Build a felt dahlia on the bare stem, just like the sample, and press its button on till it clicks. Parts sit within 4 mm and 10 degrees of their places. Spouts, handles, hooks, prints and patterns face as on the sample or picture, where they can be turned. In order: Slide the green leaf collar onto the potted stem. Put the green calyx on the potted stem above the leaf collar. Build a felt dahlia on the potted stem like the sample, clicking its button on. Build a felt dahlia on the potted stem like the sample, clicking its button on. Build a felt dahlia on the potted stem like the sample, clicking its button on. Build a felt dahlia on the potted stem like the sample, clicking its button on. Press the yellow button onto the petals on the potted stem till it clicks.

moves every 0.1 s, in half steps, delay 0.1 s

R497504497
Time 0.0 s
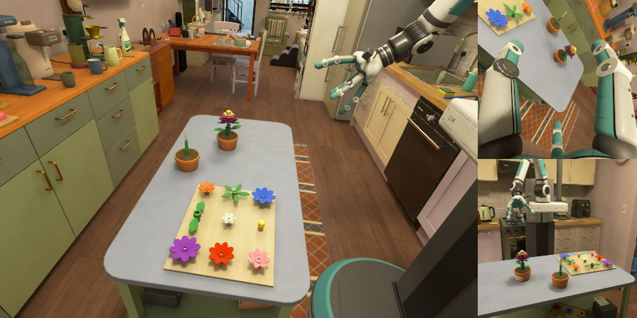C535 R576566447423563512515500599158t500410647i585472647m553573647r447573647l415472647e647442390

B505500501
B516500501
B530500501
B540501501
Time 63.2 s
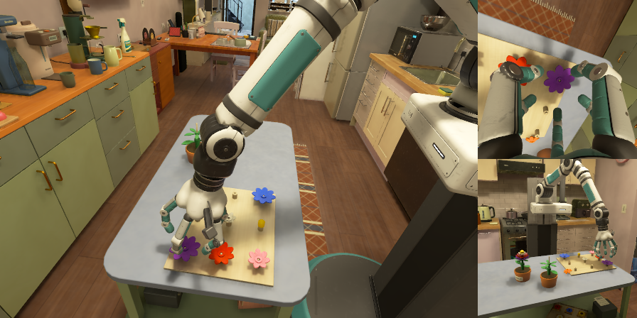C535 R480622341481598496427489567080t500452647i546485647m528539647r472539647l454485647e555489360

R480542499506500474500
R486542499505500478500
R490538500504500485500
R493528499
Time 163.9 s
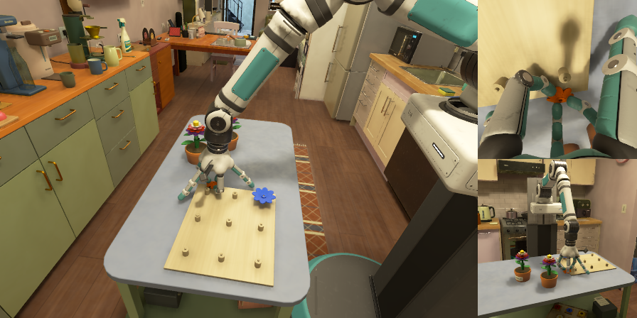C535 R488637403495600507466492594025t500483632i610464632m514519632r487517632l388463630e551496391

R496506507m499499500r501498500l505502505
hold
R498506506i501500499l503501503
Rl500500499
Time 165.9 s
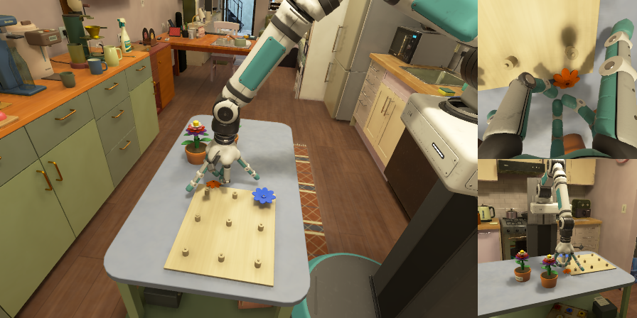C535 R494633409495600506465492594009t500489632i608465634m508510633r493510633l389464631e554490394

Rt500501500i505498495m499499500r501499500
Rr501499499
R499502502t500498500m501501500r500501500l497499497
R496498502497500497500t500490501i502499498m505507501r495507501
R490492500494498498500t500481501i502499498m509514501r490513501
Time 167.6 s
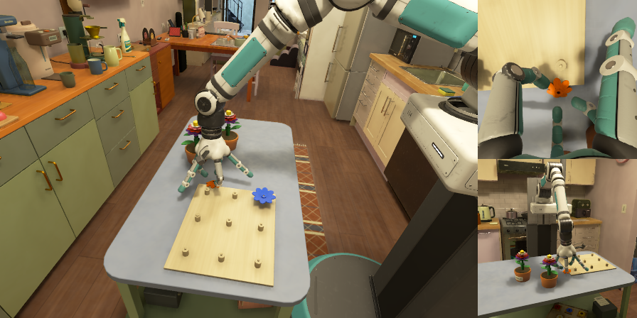C535 R487633405505599487463514592049t500468633i609464633m519526633r481526634l388464630e551500398

hold
hold
R497506503
R497510503
R496516502
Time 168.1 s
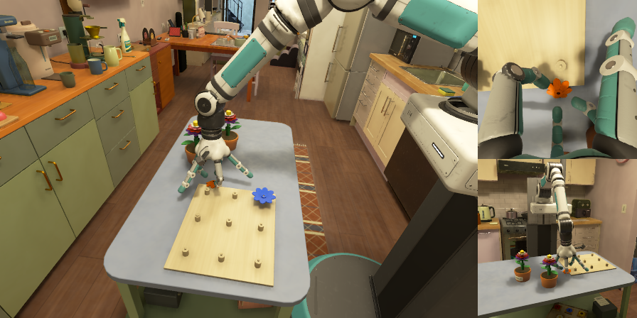C535 R487633405505599487463514592049t500468633i609464633m519526633r481526634l388464630e551500398

R496520502
R496522502
R497522503
R496518502
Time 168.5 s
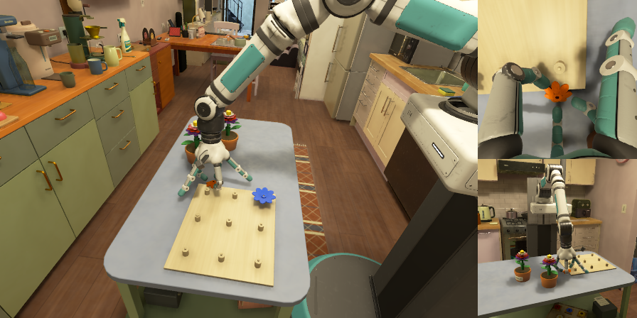C535 R487637405505599487463514592049t500468633i609464633m519526633r481526634l388464630e550503398

R496514502
hold
hold
hold
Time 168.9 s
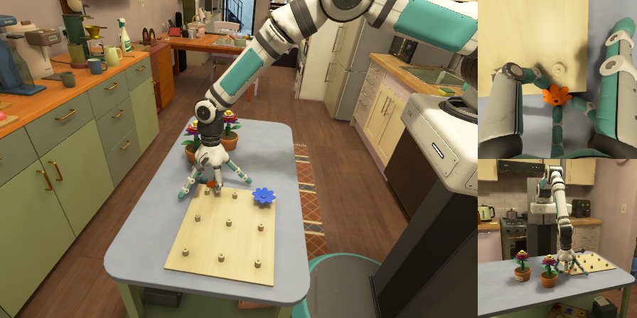C535 R487639405505599487463514592049t500468633i609464633m519526633r481526634l388464630e549505398

Rt500503499i504499496m498497499r502498499l499499499
Rt500505499m497496499r503497499
hold
Rt500499500m500499500r501499499l499500499
Rt500500499i502499498m499499499r501498499l501501501
Rt500500498i500500499r501498498l503501503
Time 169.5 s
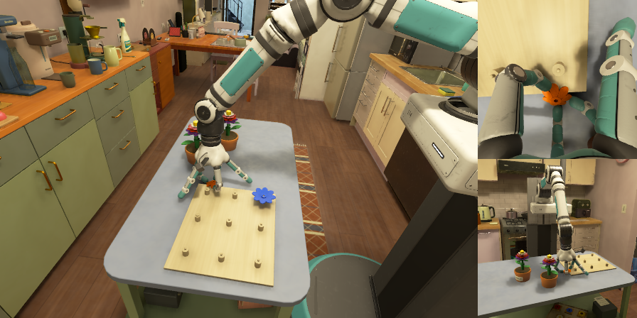C535 R487639405505599487463514592041t500472633i609465633m517523632r484523633l388463630e549504398

Rt500502498i498501502m498498498r501497498l504501504
Rt500504499i497501503m497496499r503496499l505502504
R497504503496498499500t500500501i506498494m501501501r499501501l496499496
R497502503490498497500t500501500i506498495m500499500r500500501l496499496
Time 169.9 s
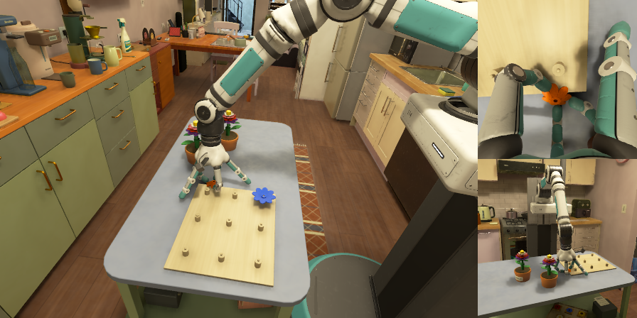C535 R487639405505599487463514592038t500472631i606466636m516522631r485521631l393465634e549504398

R497502503485500493500t500502499i502499498m499498499l501500500
R496500502481500492500i495502504r501499500l506502505
R496500502481500492500t500503499
R496502505481500492500i494502505r501498499l506502504
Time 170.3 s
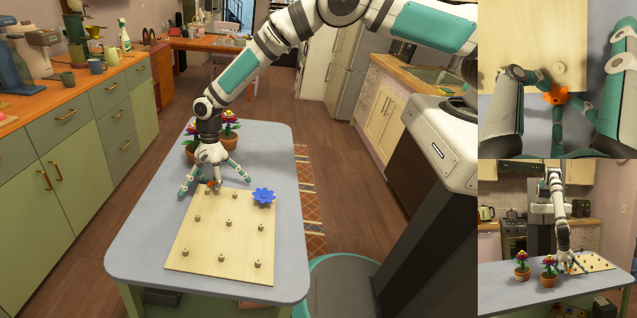C535 R487638405509597477463524590038t500472631i609465633m516522632r484521632l393465634e549508401

R496500505487500494500t500502500i494502504r501499500l506502504
R496498507497500497500i494502504l506502504
R494496511506500502500t500501500i497501502l503501502
R493492512512500505500m499499500r499501501l499500500
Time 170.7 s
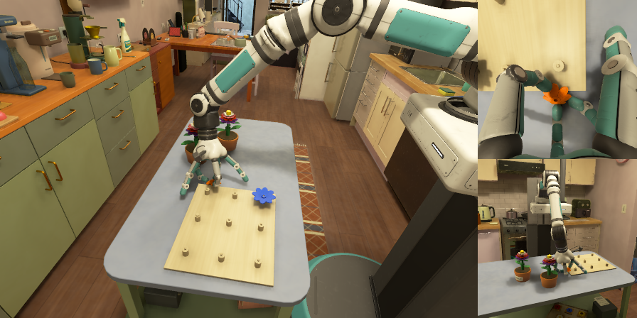C535 R487637405513594469464533587037t500473632i601467639m516522632r485520631l400468639e549512404

R491490514513500506500t500500501i503499498m500499500l496499498
R490490515515500507500i504498497l495498496
R490492515518500507500i506498496l495498496
R493494512516500506500i505498496l495498496
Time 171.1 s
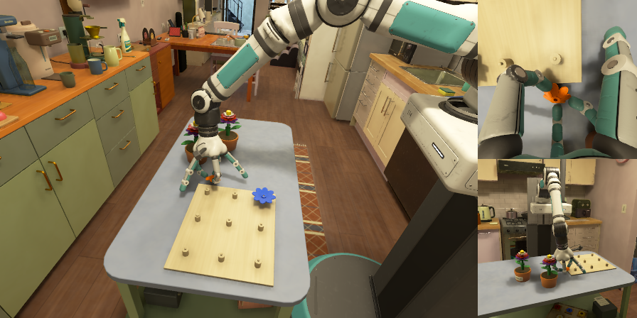C535 R485634409508598480463521590037t500473633i603466637m516522632r485521632l397467637e550505402

R494496511512500505500t500501499i504499496m499499500l495498496
Ri503499497
Ri503499497l497499498
Ri503499498
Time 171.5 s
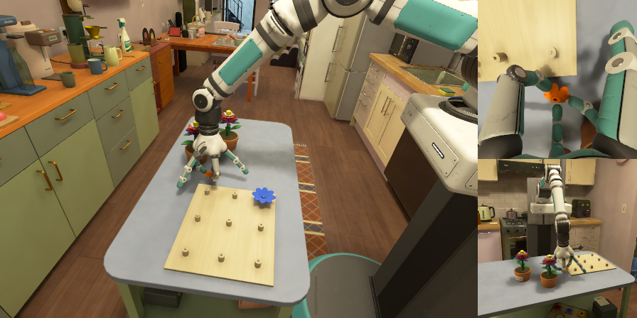C535 R485633410505599487462514592037t500473632i608465633m516522633r485521632l392465633e550503401

Rl499500499
R497502500l499500499
R498500499497504500500
R501498498493508502500
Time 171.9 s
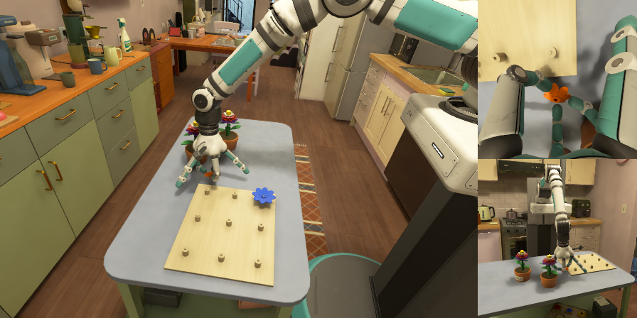C535 R485633410505599487463514592037t500473632i610464631m516522633r485521632l390464632e550502401

R503496497490510502500i501500499
R505492494489514501500
R506492492486518501500
R508490491482520503500
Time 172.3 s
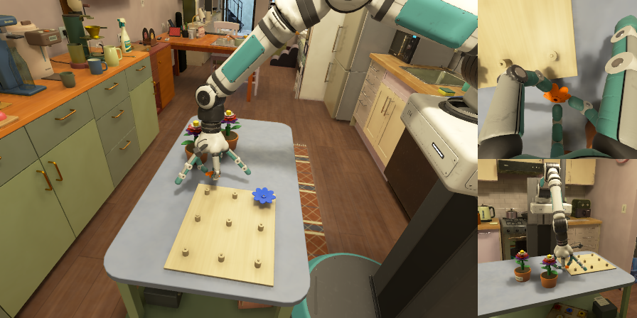C535 R486631409503598481469519593037t500473632i611464631m516522633r485521632l389464631e552500402

R510490488479522501500
R510492488479522501500
R509494486480522499500
R511498486480522499500
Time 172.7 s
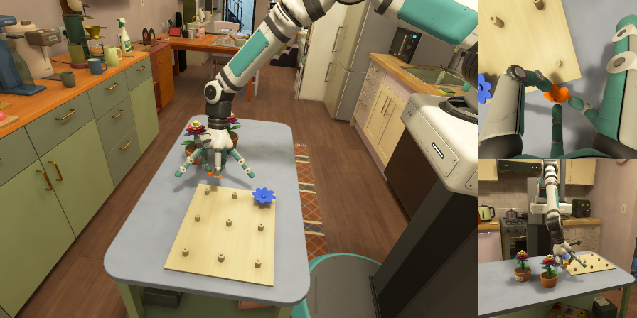C535 R488628405497594467484532593037t500473632i611464631m516522633r485521632l389464631e554497405

R511502486478520498500
R511506486478520498500
R510508488477520497500
R510512488478520495500
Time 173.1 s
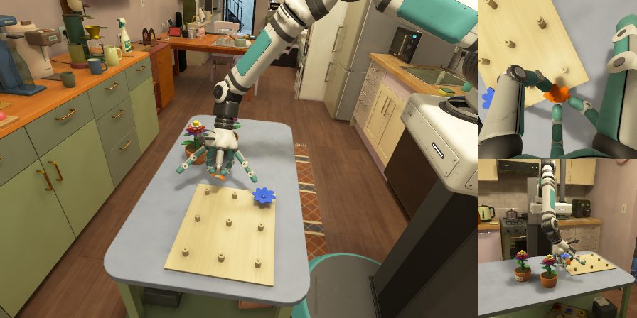C535 R491628401491587452501548588037t500473632i611464631m516522633r485521632l389464631e555497409

R509514489478518495500
R508516491480516496500
R506516492484514497500
R504514493487510497500
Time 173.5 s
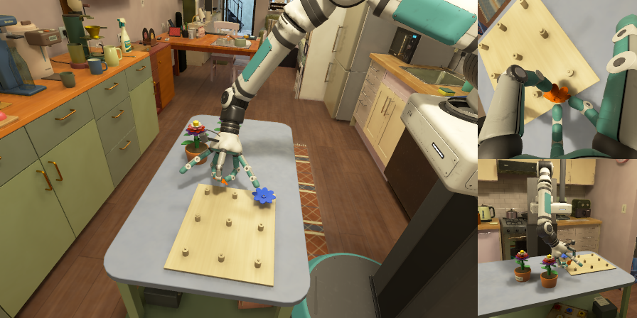C535 R493630398486579441514561578037t500473632i611464631m516522633r485521632l389464631e555500412

R501510496491506498500
R500508500
R499510502498500499500
R499512502
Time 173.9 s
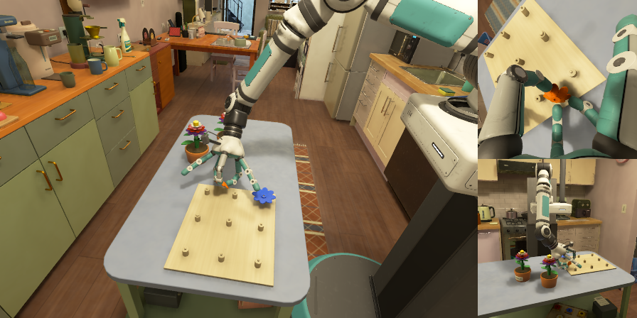C535 R494631397485576437518564574037t500473632i611464631m516522633r485521632l389464631e555502413

R499512502
R496510502
R496510502
hold
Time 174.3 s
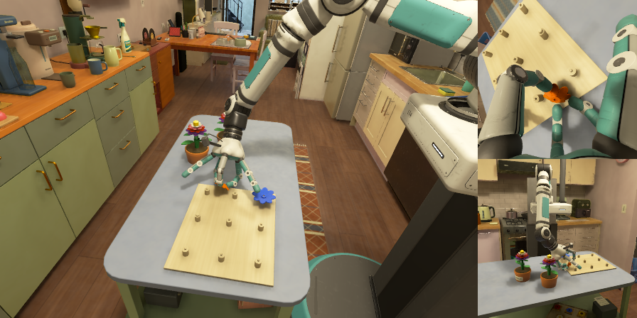C535 R494633397485576437518565574037t500473632i611464631m516522633r485521632l389464631e555504413

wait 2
R497504503
R499506504
R501506508
R502506510
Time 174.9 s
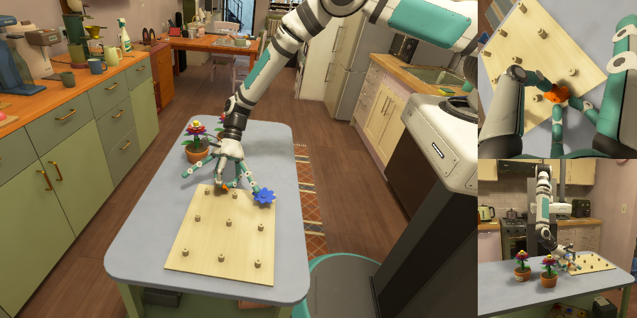C535 R494633397485576437518565574037t500473632i611464631m516522633r485521632l389464631e555504414

R502504510
R501504508
hold
hold
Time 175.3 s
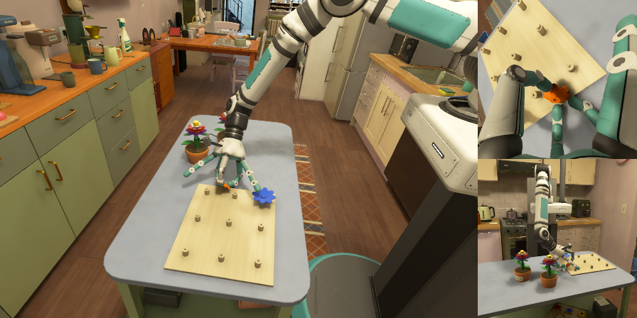C535 R495633399485576437518565574037t500473632i611464631m516522633r485521632l389464631e555504415

hold
hold
R497500503503498500500
R498498506504496501500
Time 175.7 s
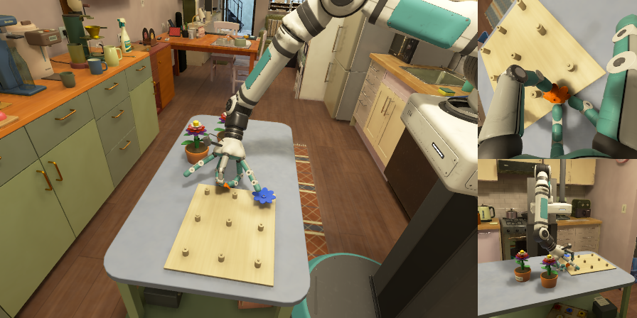C535 R495633399485577437518564574037t500473632i611464631m515522633r485521632l389464631e555503414

R496494507509492502500
R497490510513490503500
R495488512517486504500
R497492513520482504500
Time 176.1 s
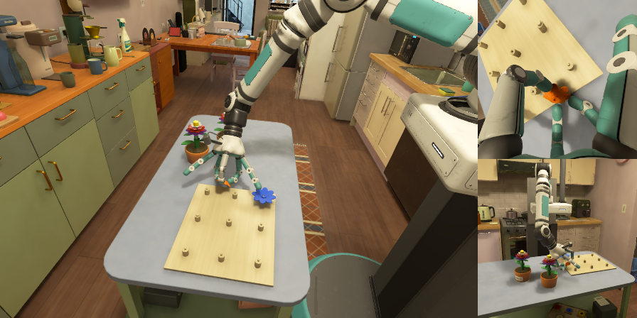C535 R495631401487581443512558580037t500473632i611464631m515522633r485521632l389464631e556499413

R499494514522480502500
R497500516520478501500
R496504517520478501500
R496510517520480501500
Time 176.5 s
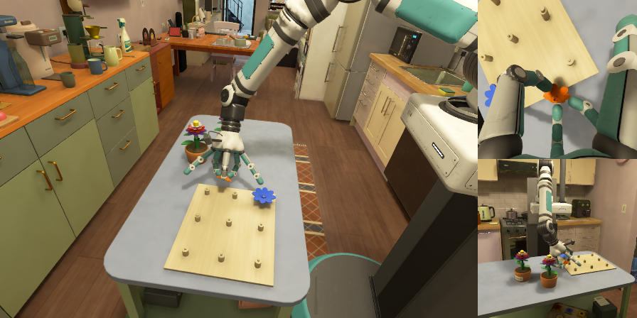C535 R495630403493588453499547588037t500473632i611464631m515522633r485521632l389464631e556497410

R497514516520478501500
R497520516520478498500
R496522515520478498500
R497522513520478498500
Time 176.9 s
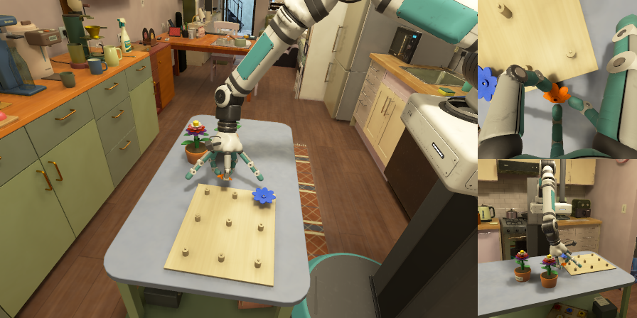C535 R495632407500594466484533593037t500473632i611464631m515522633r485521632l389464631e554497407

R498520512515482497500
R497518510513484497500
R498516509510488498500
R498512506506494499500
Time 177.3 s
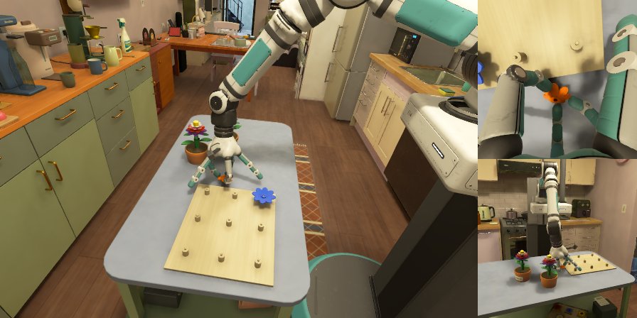C535 R495637410506598479470521593037t500473632i611464631m515522633r485521632l389464631e552500404

hold
hold
hold
hold
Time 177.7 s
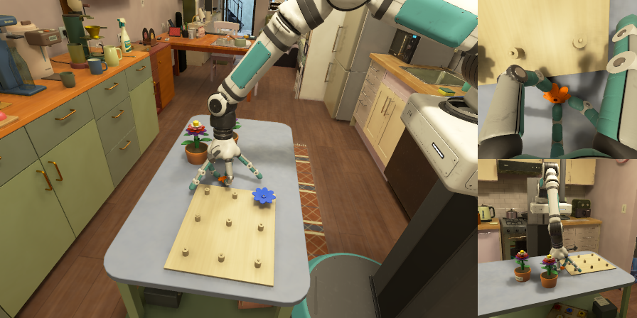C535 R496637411506598481468520593037t500473632i611464631m515522633r485521632l389464631e552500404

Rt500499500m500501500
Rm501501500r499501500
Rt500498500
Rt500498500m501502500r499502500
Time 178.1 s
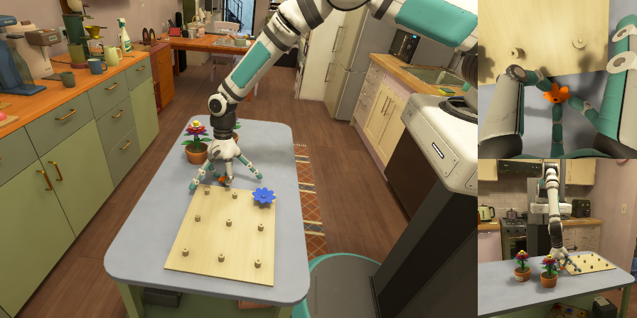C535 R496637411506598481468520593039t500472632i611464631m516523633r484521632l389464631e552500404

Rt500496500i501500499m503504500r497504500l499500499
Rt500496501r497504501
Rl498499498
Ri501499499r499502501
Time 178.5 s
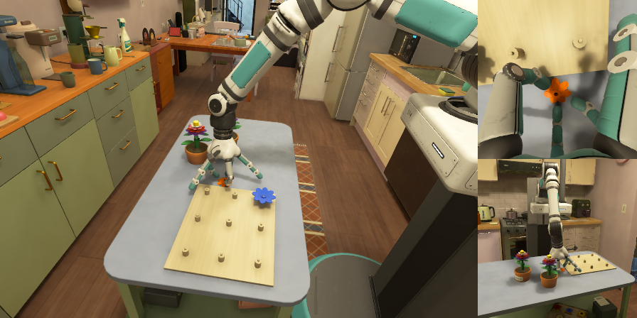C535 R496637411506598481468520593048t500468633i612464630m519526633r481525633l388464630e552500404

hold
hold
R493508499502510494500
R487510497505518488500
R489510494504514493500
